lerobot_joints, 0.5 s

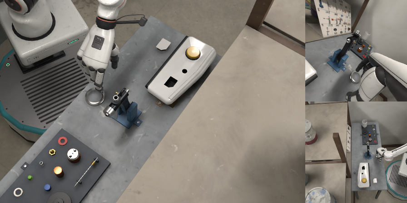R joints -35 -6 130 -64 72 95, 469 122 83, 6 4 -100, 57 -82 1, 56, tips 21 14 177, 21 119 179, 9 62 106, -14 57 93, -30 55 84. Torso joints 386. Camera 1078 -128 1198, -36 27 -89, 51 86 5
{"j1.pos": -35.0, "j2.pos": -6.4, "j3.pos": 129.5, "j4.pos": -63.8, "j5.pos": 72.2, "j6.pos": 95.0, "grip.pos": 41, "thumb_x.pos": 21.5, "thumb_y.pos": 13.7, "thumb_z.pos": 176.8, "index_x.pos": 21.4, "index_y.pos": 119.4, "index_z.pos": 178.5, "middle_x.pos": 8.9, "middle_y.pos": 61.9, "middle_z.pos": 105.6, "ring_x.pos": -13.9, "ring_y.pos": 57.1, "ring_z.pos": 93.5, "little_x.pos": -30.5, "little_y.pos": 55.5, "little_z.pos": 84.1, "t1.pos": 386.0}

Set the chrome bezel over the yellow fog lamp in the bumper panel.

{"j1.pos": -27.4, "j2.pos": -10.8, "j3.pos": 136.4, "j4.pos": -64.6, "j5.pos": 64.5, "j6.pos": 91.6, "grip.pos": 41, "thumb_x.pos": 21.5, "thumb_y.pos": 14.0, "thumb_z.pos": 176.8, "index_x.pos": 21.4, "index_y.pos": 119.6, "index_z.pos": 178.5, "middle_x.pos": 8.9, "middle_y.pos": 61.9, "middle_z.pos": 105.7, "ring_x.pos": -14.0, "ring_y.pos": 57.1, "ring_z.pos": 93.5, "little_x.pos": -30.2, "little_y.pos": 55.6, "little_z.pos": 84.0, "t1.pos": 386.1}
